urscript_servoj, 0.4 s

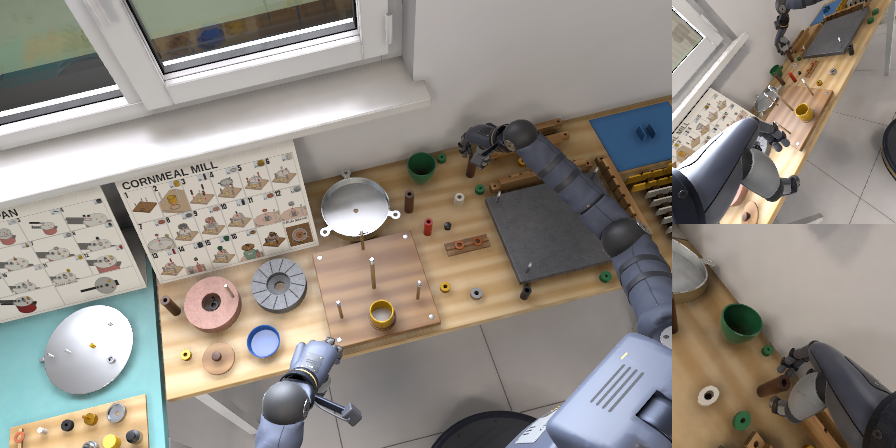R joints 53 36 -32 66 41 -69 10, 706 -360 74, 0 0 -100, 100 -1 0, 36, tips 15 21 124, 24 72 126, 6 72 125, -10 40 66, -22 39 60. L joints 102 82 -92 126 102 -61 -7, 420 260 212, 0 0 -100, -64 77 0, 45, tips 15 -17 124, 24 -76 125, 6 -77 125, -10 -40 66, -21 -39 60. Torso joints 631. Base. Camera 134 310 1307, 44 -19 -88, -55 -83 -9
servoj([0.9299, 0.6207, -0.5539, 1.1588, 0.7230, -1.2017, 0.1786]) # right
rq_move(160) # right
set_thumb([0.015, 0.021, 0.124]) # right
set_index([0.024, 0.072, 0.126]) # right
set_middle([0.006, 0.072, 0.125]) # right
set_ring([-0.010, 0.040, 0.066]) # right
set_little([-0.022, 0.039, 0.060]) # right
servoj([1.7888, 1.4398, -1.6018, 2.2031, 1.7794, -1.0631, -0.1239]) # left
rq_move(137) # left
set_thumb([0.015, -0.017, 0.124]) # left
set_index([0.024, -0.076, 0.125]) # left
set_middle([0.006, -0.077, 0.125]) # left
set_ring([-0.010, -0.040, 0.066]) # left
set_little([-0.021, -0.039, 0.060]) # left
set_torso([0.631])
set_base([0.000, 0.000, 0.0000])

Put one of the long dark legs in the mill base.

servoj([0.8959, 0.6086, -0.5561, 1.1322, 0.7120, -1.1470, 0.1718]) # right
set_thumb([0.015, 0.021, 0.125]) # right
set_ring([-0.010, 0.040, 0.067]) # right
set_little([-0.021, 0.039, 0.059]) # right
rq_move(136) # left
set_ring([-0.010, -0.040, 0.065]) # left
